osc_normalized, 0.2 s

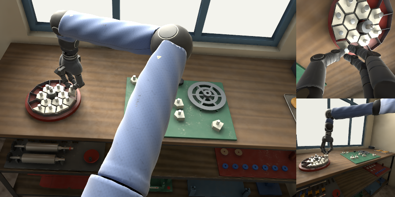R 824 44 101, 5 9 -99, 52 85 11, 0, tips 0 -13 176, 15 15 178, -15 4 176. Base. Camera -3 -320 986, 67 1 -74, 9 -99 7

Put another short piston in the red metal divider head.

[0.001, 0.002, -0.013, 0.000, 0.000, 0.000, 1.00, 0.000, 0.000, 0.000, 0.000, 0.000, 0.000, 0.000, 0.000, 0.000, 0.000, 0.000, 0.000]
